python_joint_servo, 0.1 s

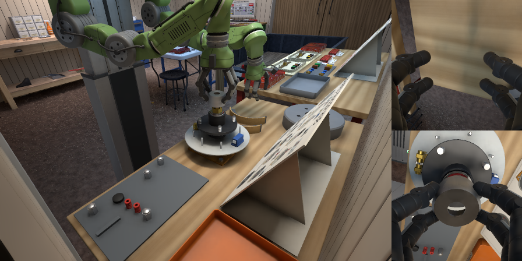R joints -24 -3 61 60 106 164 112, 485 -21 192, 0 0 -100, 96 29 0, 36, tips 19 -26 145, 18 26 145, -18 27 146, -18 -28 145. L joints 5 -25 76 45 122 115 -136, 474 316 91, 1 34 -94, -2 -94 -34, 60, tips 19 38 146, 18 -38 146, -18 -38 146, -18 38 147. Torso joints 778. Base. Camera 828 -533 450, -55 65 -53, 78 63 -5
right.servo_j([-0.410, -0.053, 1.072, 1.040, 1.853, 2.856, 1.963])
right.gripper.move(0.036)
right.move_thumb(0.019, -0.026, 0.145)
right.move_index(0.018, 0.026, 0.145)
right.move_middle(-0.018, 0.027, 0.146)
right.move_ring(-0.018, -0.028, 0.145)
left.servo_j([0.084, -0.431, 1.333, 0.782, 2.128, 2.009, -2.377])
left.gripper.move(0.060)
left.move_thumb(0.019, 0.038, 0.146)
left.move_index(0.018, -0.038, 0.146)
left.move_middle(-0.018, -0.038, 0.146)
left.move_ring(-0.018, 0.038, 0.147)
torso.move(0.778)
base.move(0.000, 0.000, 0.000)

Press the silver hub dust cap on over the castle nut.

right.servo_j([-0.409, -0.048, 1.023, 1.069, 1.915, 2.791, 2.023])
right.gripper.move(0.021)
right.move_thumb(0.019, -0.001, 0.135)
right.move_index(0.020, -0.010, 0.130)
right.move_middle(-0.016, -0.011, 0.129)
right.move_ring(-0.016, 0.010, 0.128)
left.servo_j([0.084, -0.430, 1.327, 0.783, 2.131, 2.003, -2.373])
left.move_thumb(0.019, 0.037, 0.147)
left.move_index(0.018, -0.039, 0.146)
left.move_ring(-0.018, 0.038, 0.146)
torso.move(0.780)
